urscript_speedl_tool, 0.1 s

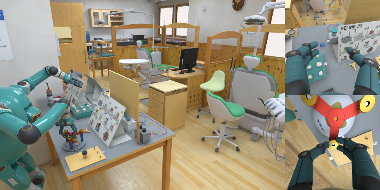R -486 701 1107, 2 100 0, 98 -2 21, 16, tips 0 -16 145, 12 16 146, -12 17 146. L -520 487 1554, 80 57 18, 25 -5 -97, 73, tips 0 46 145, 12 -45 147, -12 -44 147. Base. Camera 801, 0 35 94, 100 1 0

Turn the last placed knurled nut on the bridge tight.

speedl(in_tool([0.014, -0.001, 0.000, 0.01, 0.00, 2.09]), a=5) # right
rq_move(252) # right
set_thumb([0.000, 0.000, 0.000]) # right
set_index([0.000, 0.000, 0.000]) # right
set_middle([0.000, 0.000, 0.000]) # right
speedl(in_tool([0.000, 0.000, 0.000, 0.00, 0.00, 0.00]), a=5) # left
rq_move(106) # left
set_thumb([0.000, 0.000, 0.000]) # left
set_index([0.000, 0.000, 0.000]) # left
set_middle([0.000, 0.000, 0.000]) # left
set_base([0.000, 0.000, 0.00])
